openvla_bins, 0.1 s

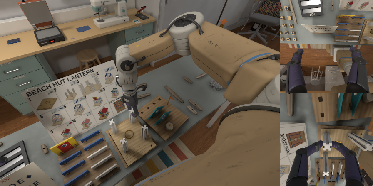R -41 94 673, 2 68 74, 56 60 -57, 17, tips 0 -15 145, 0 18 146. L -378 189 276, -1 66 75, 79 -46 41, 126, tips 0 75 146, 0 -74 147. Base. Head -38 48. Camera 677, 0 -67 -75

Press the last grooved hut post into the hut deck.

128 128 128 128 128 128 50 128 125 128 128 130 128 128 128 128 128 128 128 255 128 128 128 128 128 128 128 128 128 128 128
